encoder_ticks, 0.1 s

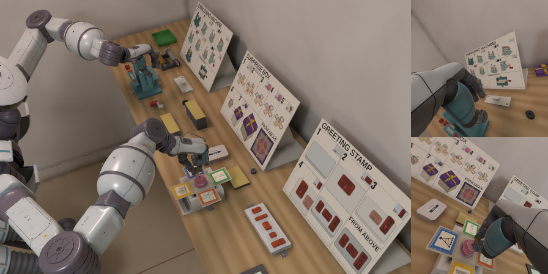R joints 141 72 -97 124 62 -75 64, 702 -332 981, 8 -2 -100, 99 -15 8, 0, tips 22 42 153, 26 62 154, 9 56 79. L joints 152 57 -108 125 49 -96 106, 740 295 1042, 31 14 -94, -71 -62 -33, 29, tips 20 -28 153, 33 -76 155, 10 -78 156. Torso joints 306. Camera 441 -1375 2011, 21 74 -64, 92 -38 -12
3654,2868,942,3461,2748,1197,2780,0,22,42,153,26,62,154,9,56,79,3780,2695,814,3469,2606,950,3250,29,20,-28,153,33,-76,155,10,-78,156,306

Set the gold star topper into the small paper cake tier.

3648,2870,939,3460,2745,1212,2749,0,26,62,147,27,52,150,9,55,80,3780,2695,814,3468,2606,950,3250,29,20,-27,153,33,-76,155,10,-78,156,306
